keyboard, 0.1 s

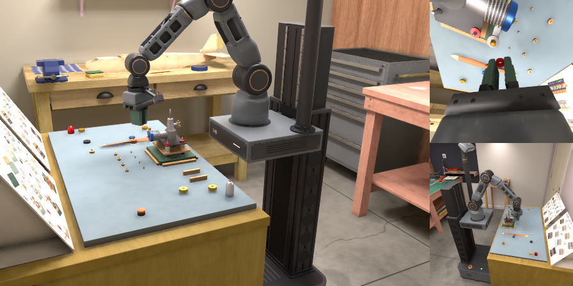R -246 417 1341, -1 100 0, -49 0 -87, 14. Base. Camera 550, 1 34 94, 100 -2 0

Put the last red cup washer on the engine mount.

> d21 r8 w6 e5 x14
